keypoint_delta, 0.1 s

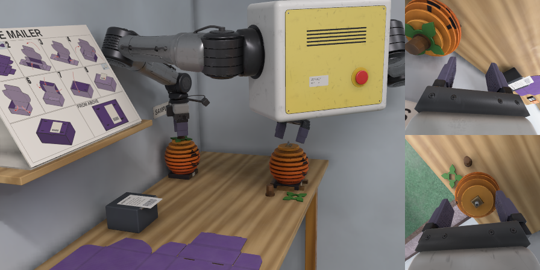R 287 410 1567, -32 91 -25, -63 0 78, 86. L -96 383 1628, 0 100 0, 19 0 -98, 62. Base. Camera 592, -1 24 97, 100 5 0

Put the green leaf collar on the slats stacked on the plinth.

R530487458486505514518506525 L500500499 B500500500
